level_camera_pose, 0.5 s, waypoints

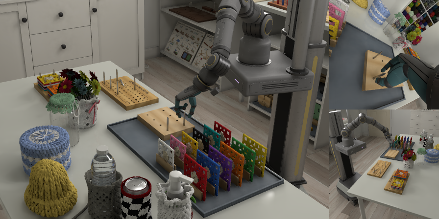R 80 756 1451, 0 100 0, -100 0 6, 11, tips 13 23 105, 13 56 105, 6 37 62. Base. Camera 828, 1 45 89, 100 -1 0
R520689613500600500400500506011t500500500i500500500m500500500 B500500500

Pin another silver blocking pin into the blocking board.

R520689613500600500400500505011t500499500
